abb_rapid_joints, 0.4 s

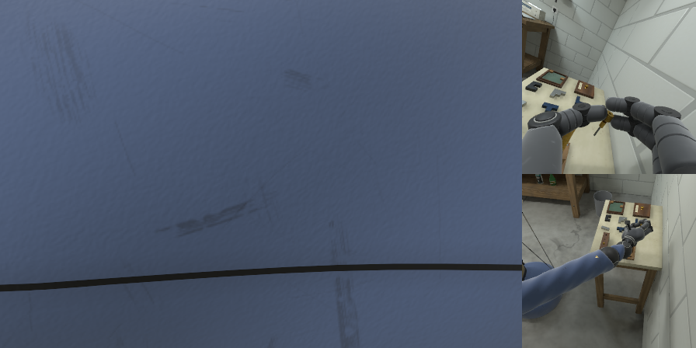R joints 80 52 -94 99 -6 20 140, 899 -69 261, 35 91 -22, 88 -23 43, 1, tips 0 -14 158, 15 4 158, -15 14 160. Torso joints 680. Camera 187 -532 509, 74 54 -40, 56 -83 -7
MoveAbsJ [79.7,52.3,-93.9,99.1,-6.0,20.1,140.1], vmax, fine, tool0;
g_MoveTo 0.6;
Set_thumb [0.0,-14.2,158.0];
Set_index [15.2,4.3,157.6];
Set_middle [-15.2,13.6,160.4];
Set_torso [680.4];

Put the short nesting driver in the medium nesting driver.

MoveAbsJ [70.5,52.9,-90.4,102.6,6.9,20.3,136.9], vmax, fine, tool0;
g_MoveTo 0.0;
Set_thumb [0.0,-9.8,155.8];
Set_index [15.2,5.0,157.7];
Set_middle [-15.2,5.8,156.5];
